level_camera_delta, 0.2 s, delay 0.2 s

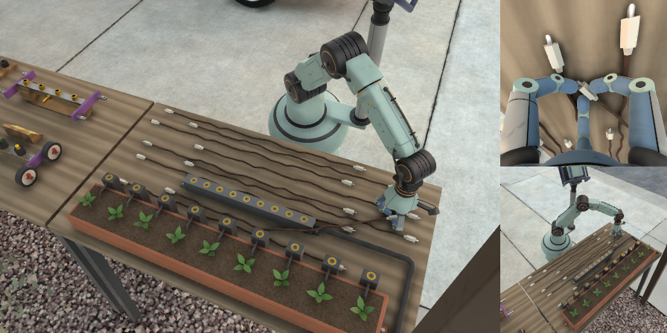R 394 1055 670, 2 100 4, -91 4 -42, 19, tips 0 -18 131, 16 9 131, -14 8 131. Base. Camera 1908, -3 77 64, 100 3 0

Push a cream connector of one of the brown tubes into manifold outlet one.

R500500500500500500522t500487502i508505502m490506502
